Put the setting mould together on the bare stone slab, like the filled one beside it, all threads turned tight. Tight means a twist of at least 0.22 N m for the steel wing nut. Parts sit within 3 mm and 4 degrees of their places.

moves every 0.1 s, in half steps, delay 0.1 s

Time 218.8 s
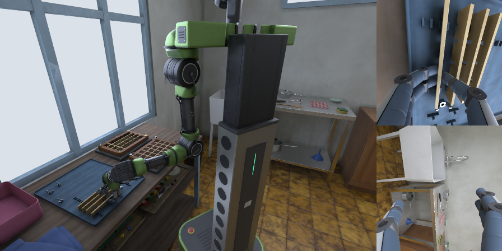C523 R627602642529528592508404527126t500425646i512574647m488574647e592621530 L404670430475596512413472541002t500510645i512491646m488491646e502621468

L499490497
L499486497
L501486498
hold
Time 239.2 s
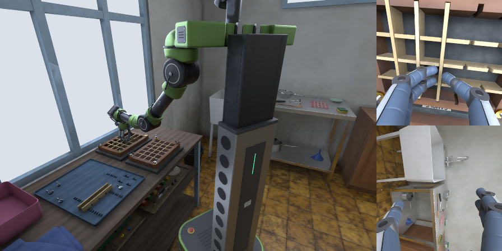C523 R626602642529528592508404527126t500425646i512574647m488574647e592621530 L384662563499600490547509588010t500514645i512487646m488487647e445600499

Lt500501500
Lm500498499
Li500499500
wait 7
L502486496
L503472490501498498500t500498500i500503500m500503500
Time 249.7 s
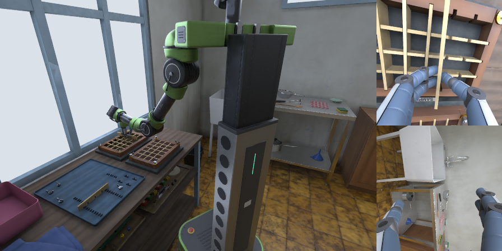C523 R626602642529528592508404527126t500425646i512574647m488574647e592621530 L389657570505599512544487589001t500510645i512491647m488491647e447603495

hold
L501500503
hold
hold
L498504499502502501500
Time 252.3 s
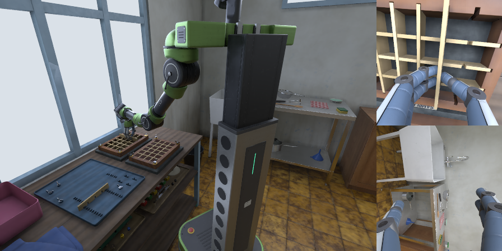C523 R627602642529528592508404527126t500425646i512574647m488574647e592621530 L390661572494599492546510588001t500509645i512491647m488491647e448600502

hold
L502498496
hold
L501500498
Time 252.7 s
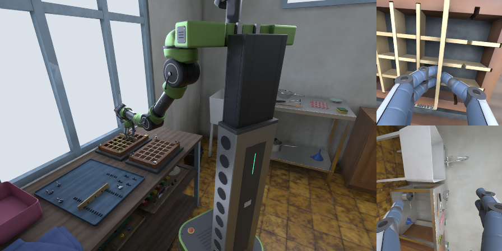C523 R627602642529528592508404527126t500425646i512574647m488574647e592621530 L390661572494599492546510588001t500509645i512491647m488491647e448600502

L501502498t500493497i500507497m500507497
Lt500498499i500502499m500503499
Lt500501500i500499500m500499500
L501500498t500502500i500498500m500498500
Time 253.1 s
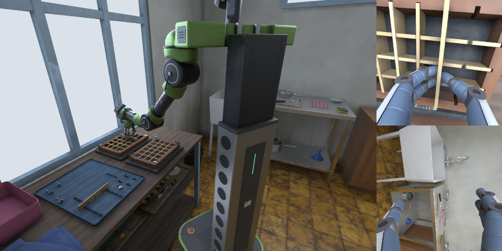C523 R627602642529528592508404527126t500425646i512574647m488574647e592621530 L390662572494599492546510588003t500511645i512491647m488491647e448600502

Lt500503500i500497500m500496500
Lt500504500i500496500m500496500
Lt500503500
hold
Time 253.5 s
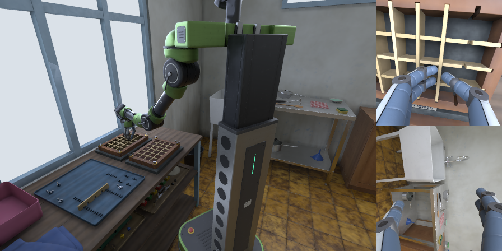C523 R627602642529528592508404527126t500425646i512574647m488574647e592621530 L390662572494599492546510588010t500514645i512487647m488487647e448600502

hold
hold
L500486496
L501472489500498500500t500501500i500499499m500499499
L499454466500490500500
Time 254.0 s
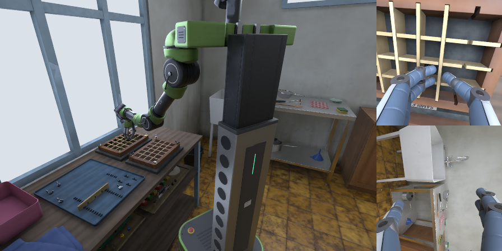C523 R627602642529528592508404527126t500425646i512574647m488574647e592621530 L390660572494599492546510588012t500515645i512486647m488486647e448600502

L497446438501480498500i500499500
L495456397501464498500
L493474361504452497500
L492490331504442497500
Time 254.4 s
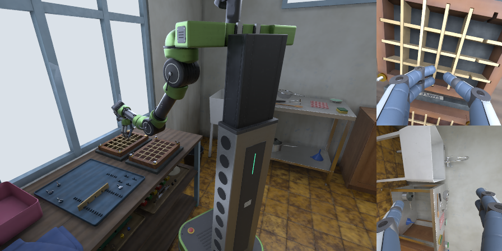C523 R627602642529528592508404527126t500425646i512574647m488574647e592621530 L389653558496600492530509595014t500516645i512485647m488485646e453607492

L492496313504436497500
L491500306503432499500
L492500304503432499500
L492500302504432500500
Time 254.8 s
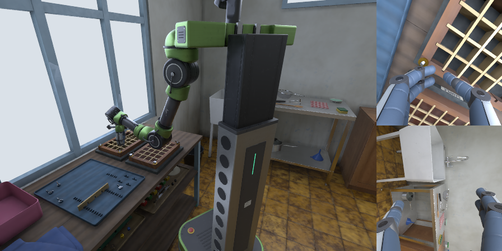C523 R627602642529528592508404526126t500425646i512574647m488574647e592621530 L387653527500600494493506600014t500516645i512485647m488485646e464616475

L492500302504432500500
L491500301502432501500
L490500303502432501500
L491500301502432501500
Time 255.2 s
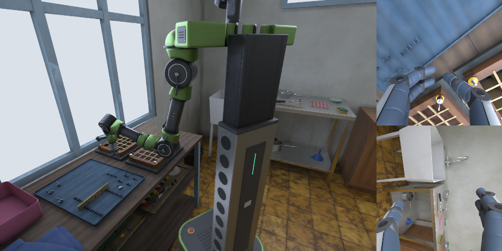C523 R627602642528528592508404526126t500425646i512574647m488574647e592621530 L386653494502600498456503590014t500516645i512485647m488485646e475620464

L491502301501432503500
L490512303501432503500
L490526308501434503500
L493540325501440503500
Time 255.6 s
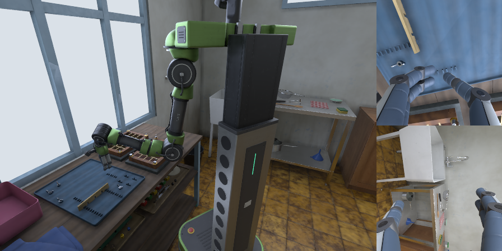C523 R627602642528528592508404526126t500425646i512574647m488574647e592621530 L385654462501600500425501566014t500516645i512485647m488485646e480621460

L494548350498448504500
L496544391498462504500
L496534427497476501500
L497520461497488501500
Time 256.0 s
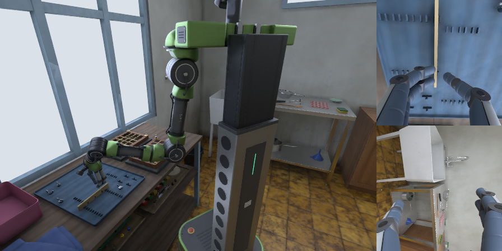C523 R626602642529528592508404526126t500425646i512574647m488574647e592621530 L384662442500600501411500545014t500516645i512485647m488485646e481621458

hold
hold
hold
hold
L503506499
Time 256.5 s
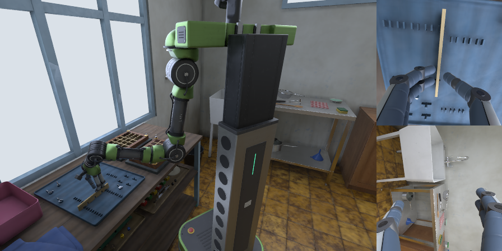C523 R626602642529528592508404527126t500425646i512574647m488574647e592621530 L384663440500600500410500543014t500516645i512485647m488485646e481621457

L503514499
L503528499
L501536498
L501532498
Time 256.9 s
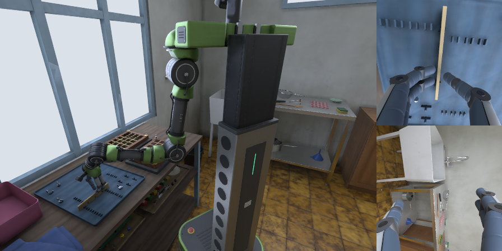C523 R626602642529528592508404527126t500425646i512574647m488574647e592621530 L384667440500600500410500543014t500516645i512485647m488485646e482621458

L501522498
hold
hold
hold
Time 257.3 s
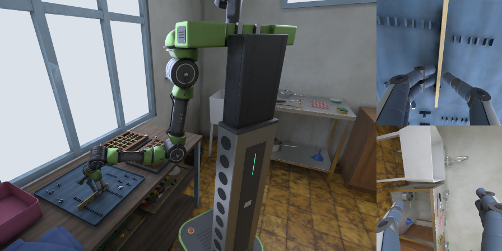C523 R626602642529528592508404527126t500425646i512574647m488574647e592621530 L384670440500600500410500543014t500516645i512485647m488485646e482621458

Lt500496500i500505500m500503500
Lt500495500m500504500
Li500506499
Lt500495500i500506499m500504500
Lt500495500i500505500m500504500
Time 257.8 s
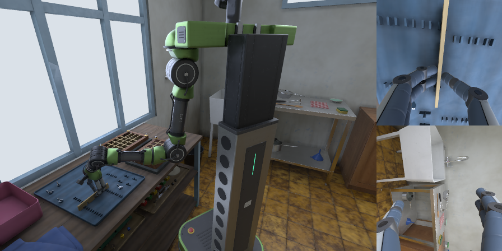C523 R626602642529528592508404527126t500425646i512574647m488574647e592621530 L384670440500600500410500543005t500511645i512489647m488488646e482621458

Lt500501500i500501500m500504500
Lt500499499i500501499m500501500
Lt500495498i500505498m500503499
Lt500489496i500507497m500505498
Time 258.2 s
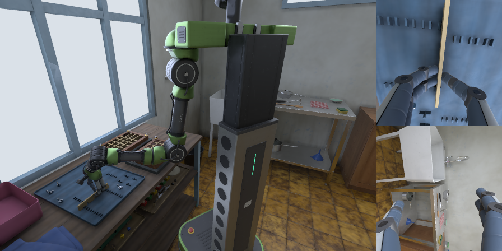C523 R626602642529528592508404527126t500425646i512574647m488574647e592621530 L384669440500600500410500543004t500511646i512490647m488490647e482621458

Lt500488495i500509497m500507497
Li500509496
L501494498i500510496m500508496
L501490498
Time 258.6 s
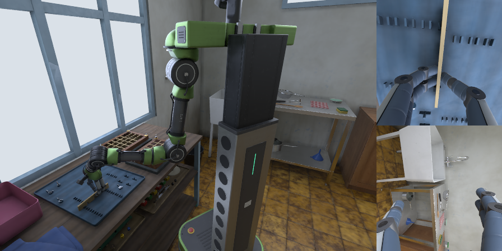C523 R626602642529528592508404527126t500425646i512574647m488574647e592621530 L384670440500600500410500543001t500509645i512491647m488491647e482621458

L501486498
L501484498
hold
hold
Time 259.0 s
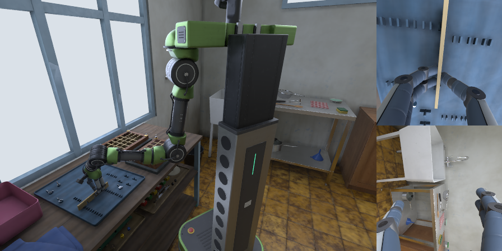C523 R626602642529528592508404527126t500425646i512574647m488574647e592621530 L384668440500600500410500543001t500509645i512491647m488491646e482621458

hold
hold
L503488508502502501500
L503474521502506501500
L507446550501516503500
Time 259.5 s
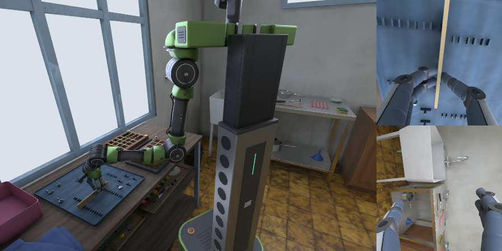C523 R626602642529528592508404526126t500425646i512574647m488574647e592621530 L384666440500600500410500544001t500509645i512491647m488491646e482621458

L507422581501526503500
L512410617503538504500
L513412645503548504500
L515434664505554504500
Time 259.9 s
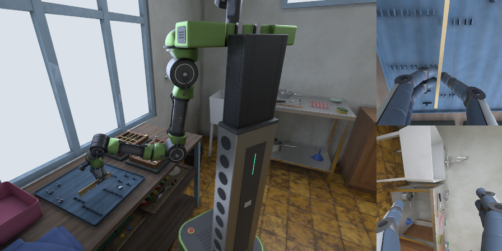C523 R626602642529528592508404526126t500425646i512574647m488574647e592621530 L385654455498600501418498557001t500509645i512491647m488491646e482621459

L517458673505558504500
L517480678507560504500
L516492680507560504500
L516498680507560504500
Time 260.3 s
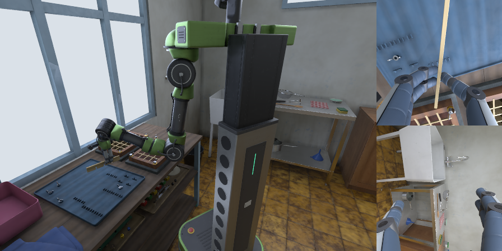C523 R626602642529528592508404527126t500425646i512574647m488574647e592621530 L387647483496600504441495581001t500509645i512491647m488491646e480621462

L516500680507560504500
L516500680508560502500
L515500679508560502500
L514500681509560500500
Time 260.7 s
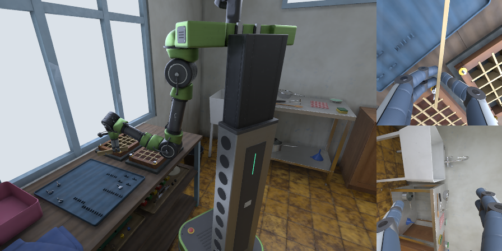C523 R626602642529528592508404527126t500425646i512574647m488574647e592621530 L389647513496600508472491596001t500509645i512491647m488491646e473620468

L514500681509560500500
L514500681509558500500
L515504679509558500500
L515514677509558500500
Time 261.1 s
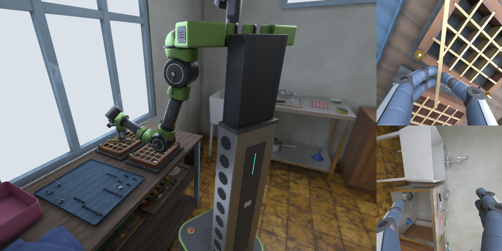C523 R626602642529528592508404527126t500425646i512574647m488574647e592621530 L391647543500599512505488599001t500509645i512491647m488491646e462615479

L514526672507556499500
L512538653507550499500
L511542628505542498500
L509536591505530498500
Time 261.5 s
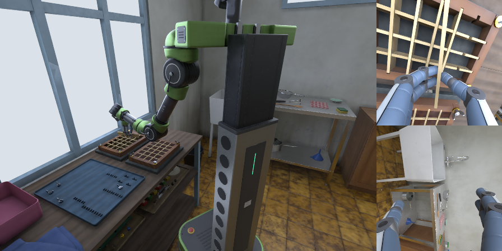C523 R626602642529528592508404527126t500425646i512574647m488574647e592621530 L393652571505599515535485592001t500509645i512491647m488491646e451605494

L506526556504520500500
L504514529
hold
hold
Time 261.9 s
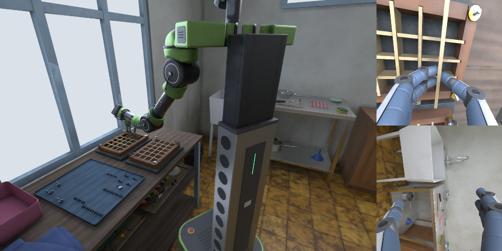C523 R627602642529528592508404527126t500425646i512574647m488574647e592621530 L394657581507599516545483588001t500509645i512491647m488491646e447601500

hold
hold
L499504497502500501500
L499508497
L498510495502504501500
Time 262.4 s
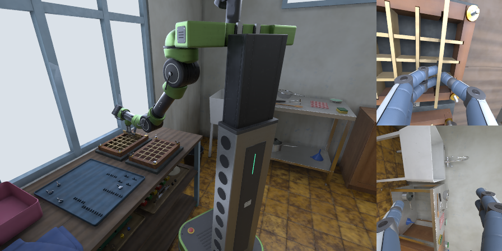C523 R627602642529528592508404527126t500425646i512574647m488574647e592621530 L394657581506598516546482587001t500509645i512491647m488491646e448601500

L498508495
L501504494
L504502493497500501500
L504502495492496503500
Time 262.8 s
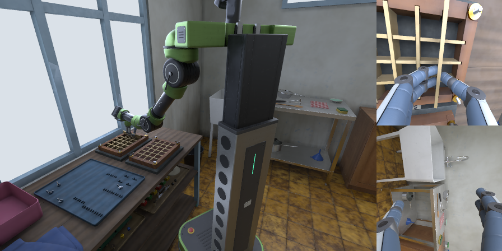C523 R627602642529528592508404527126t500425646i512574647m488574647e592621530 L394659580506598517547482586001t500509645i512491647m488491646e447601499

L504502500486494506500
L505504504479496510500
L505504509473498514500
L505508509473500514500t500491497i500511496
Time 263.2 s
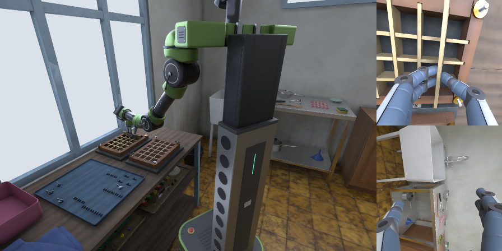C523 R627602642529528592508404527126t500425646i512574647m488574647e592621530 L394660581502600506545494589001t500509645i512491647m488490646e448600502

L505508509476500513500
L504506506485500508500
L503502504
hold
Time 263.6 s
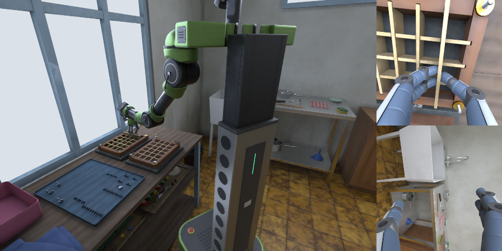C523 R627602642529528592508404527126t500425646i512574647m488574647e592621530 L394661582496600496545506589001t500509646i512491647m488491646e448598506

hold
hold
L502498496502500501500
L500500496504500500500
L500502496
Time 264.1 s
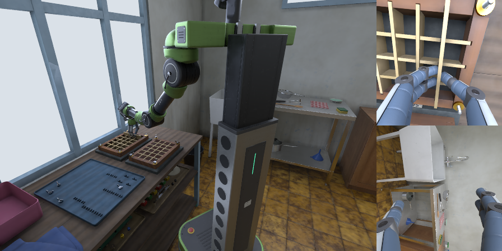C523 R627602642529528592508404527126t500425646i512574647m488574647e592621530 L394661582496600496545506589001t500509646i512491647m488491646e449598506

L500504496504500500500t500493497i500508497m500506498
Lt500498499i500503499m500502499
Lt500501500i500499500m500499500
Lt500502500i500498500m500498500
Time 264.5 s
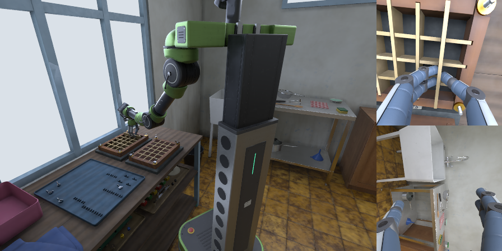C523 R627602642529528592508404527126t500425646i512574647m488574647e592621530 L394662582496600498545504589002t500510646i512491647m488490646e449599505

Lt500503500i500496500m500497500
Lt500504500i500496500m500496500
Lt500504500i500496500
Lm500499500
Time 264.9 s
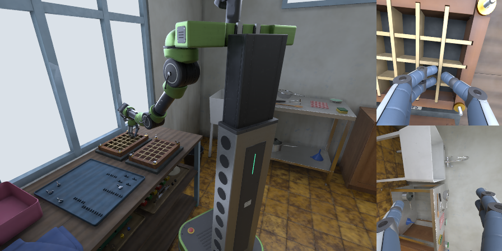C523 R627602642529528592508404527126t500425646i512574647m488574647e592621530 L394662582496600498545504589009t500513646i512487647m488487646e449599505

Li500499499
hold
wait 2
L503488490510506512500
L505474476520514523500t500504499i500496500m500496500
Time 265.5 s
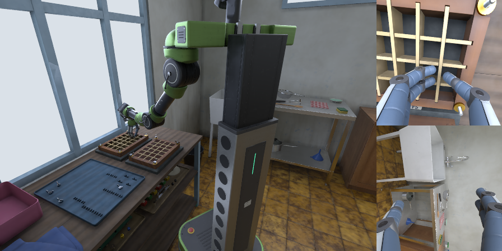C523 R627602642529528592508404527126t500425646i512574647m488574647e592621530 L394661582495600499546503589012t500515646i512485646m488486646e450600504

L509450444526532533500
L513430415524552541500t500503500i500497500
L515432383516574548500
L518446359506590556500
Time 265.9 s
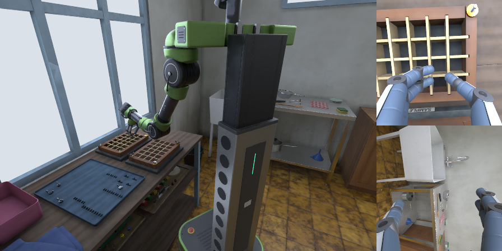C523 R627602642529528592508404526126t500425646i512574647m488574647e592621530 L395652570475595517566504575020t500519645i512482646m488483646e461612490

L520470342493600564500
L521486334482602569500
L523498331471600573500
L521502330462596573500
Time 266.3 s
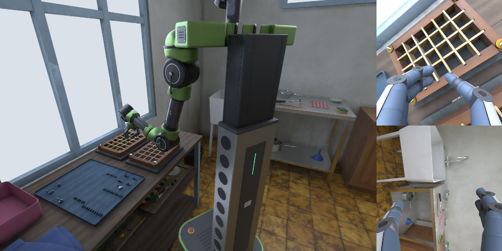C523 R627602642529528592508404526126t500425646i512574647m488574647e592621530 L398648545453583531588539528020t500519646i512482646m488482646e475620473

L521502330450592569500
L521502330440590564500
L519502331430588552500
L519502331422586542500
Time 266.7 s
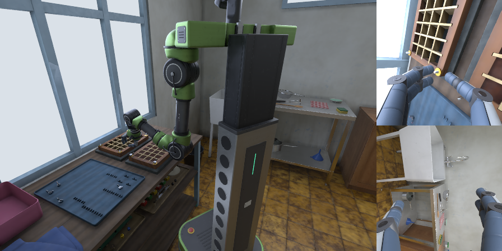C523 R627602642529528592508404526126t500425646i512574647m488574647e592621530 L401648517442573536566568469020t500519646i512482646m488482646e493622461

L516506332413586522500
L514516331407588508500
L513532333405592493500
L513550333409594486500
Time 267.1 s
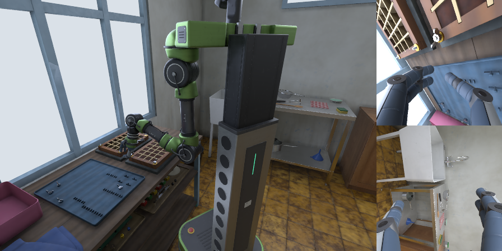C523 R627602642529528592508404527126t500425646i512574647m488574647e592621530 L404650490451583526529544415020t500519646i512482646m488482646e501621457

L513562333416598481500
L513568337426598475500
L512562354440592468500
L507550377453580464500
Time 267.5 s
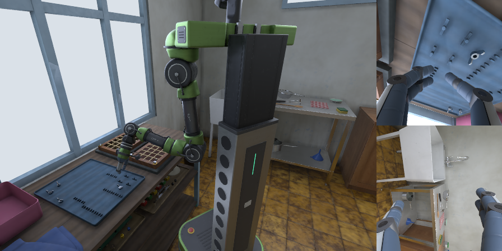C523 R627602642528528592508404527126t500425646i512574647m488574647e592621530 L406661464473596509479504402020t500519646i512482646m488482646e508621458

L504532411469560458500
L500518442483540458500
L498506468491520469500
hold
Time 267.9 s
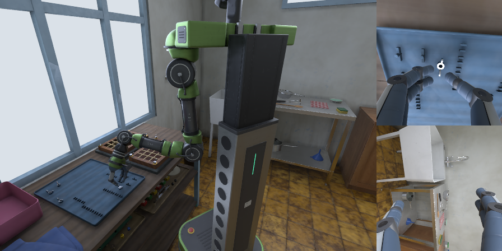C523 R627602642529528592508404527126t500425646i512574647m488574647e592621530 L407665452497600501452500412020t500519646i512482646m488482646e503621460

hold
hold
hold
hold
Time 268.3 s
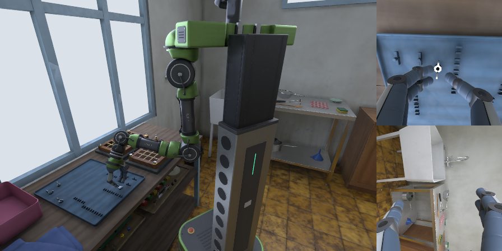C523 R627602642529528592508404527126t500425646i512574647m488574647e592621530 L407665451500600500452500413020t500519646i512482646m488482646e501622460

hold
hold
L499502497
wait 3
L501508498500502500500
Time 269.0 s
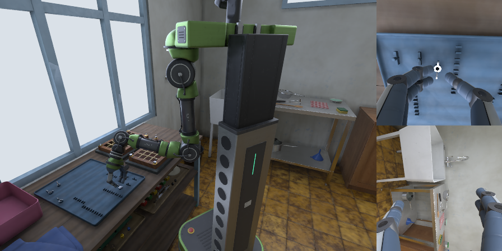C523 R627602642529528592508404527126t500425646i512574647m488574647e592621530 L407665451500600500452500413020t500519646i512482646m488482646e501622460

L503516499498504499500
L504530497
L502540496
L501536498
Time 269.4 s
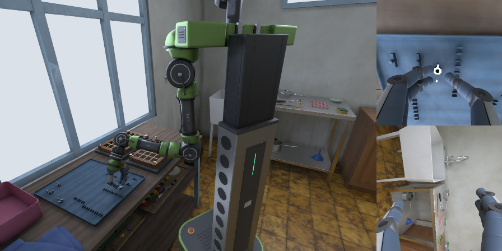C523 R627602642529528592508404527126t500425646i512574647m488574647e592621530 L407669451500600499450500413020t500519646i512482646m488482646e502621460

L501524498
hold
hold
hold
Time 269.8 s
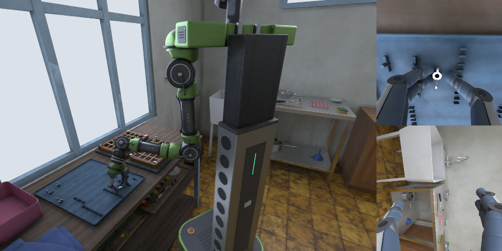C523 R627602642529528592508404527126t500425646i512574647m488574647e592621530 L407672451500600499450499413020t500519646i512482646m488482646e502621460

Lt500495500i500504500m500504500
Li500505500
Lt500494500m500504500
Lt500494500i500505500m500505500
Lt500494500i500505500m500505500
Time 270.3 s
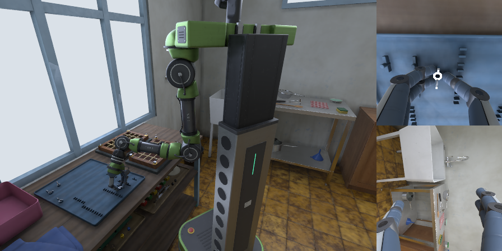C523 R627602642529528592508404527126t500425646i512574647m488574647e592621530 L407672451500600499450499413010t500514646i512487647m488486647e502621460

Lt500499500i500505500m500505500
Lt500497498i500502499m500502499
Lt500494497i500503498m500503498
Lt500493497
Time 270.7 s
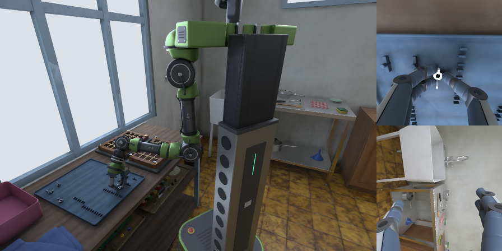C523 R627602642529528592508404527126t500425646i512574647m488574647e592621530 L408672451500600499450499413008t500513646i512488647m488488647e502621460

L501496498t500493497i500504498m500504498
L501490498
L501486498
L501484498
